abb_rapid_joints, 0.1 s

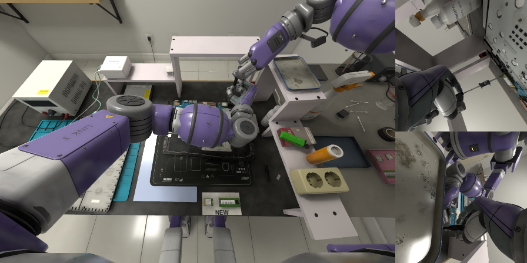R joints 119 49 -93 81 137 -75 -132, 540 -144 205, 36 45 -82, -80 60 -2, 16, tips 14 33 123, 23 63 125, 5 64 125, -10 43 56. L joints 88 -1 -103 88 -31 -85 19, 551 -135 137, 89 43 -11, -44 89 -9, 0, tips 16 -38 106, 19 -55 108, 7 -44 63, -10 -41 57. Torso joints 383. Base. Head 0 63. Camera 165 0 501, 45 0 -89, 0 -100 0
T_ROB_R: MoveAbsJ [118.6,49.2,-93.3,80.9,137.4,-74.7,-132.2], vmax, fine, tool0;
T_ROB_R: g_MoveTo 16.0;
T_ROB_R: Set_thumb [14.0,32.6,123.4];
T_ROB_R: Set_index [23.1,62.9,124.7];
T_ROB_R: Set_middle [5.1,64.4,125.0];
T_ROB_R: Set_ring [-10.2,42.8,55.7];
T_ROB_L: MoveAbsJ [88.1,-1.4,-102.6,87.9,-30.9,-84.7,18.8], vmax, fine, tool0;
T_ROB_L: g_MoveTo 0.0;
T_ROB_L: Set_thumb [15.9,-37.8,105.9];
T_ROB_L: Set_index [18.9,-55.4,108.1];
T_ROB_L: Set_middle [6.7,-44.0,63.5];
T_ROB_L: Set_ring [-10.0,-41.4,56.5];
Set_torso [382.6];
Set_base [0.0,0.0,0.0];
Set_head [-0.1,62.9];

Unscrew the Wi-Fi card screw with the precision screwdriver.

T_ROB_R: MoveAbsJ [120.2,59.0,-95.7,99.6,127.1,-50.0,-104.9], vmax, fine, tool0;
T_ROB_R: g_MoveTo 19.2;
T_ROB_R: Set_thumb [15.0,29.6,124.4];
T_ROB_R: Set_index [23.1,63.8,124.7];
T_ROB_R: Set_middle [6.1,64.3,124.7];
T_ROB_R: Set_ring [-10.3,42.1,60.3];
T_ROB_L: MoveAbsJ [88.1,-1.3,-102.6,87.8,-30.9,-84.6,18.8], vmax, fine, tool0;
T_ROB_L: Set_thumb [22.4,-63.8,84.6];
T_ROB_L: Set_index [25.5,-28.8,86.1];
T_ROB_L: Set_middle [6.7,-45.0,62.5];
T_ROB_L: Set_ring [-10.0,-43.5,55.5];
Set_head [-0.1,62.8];
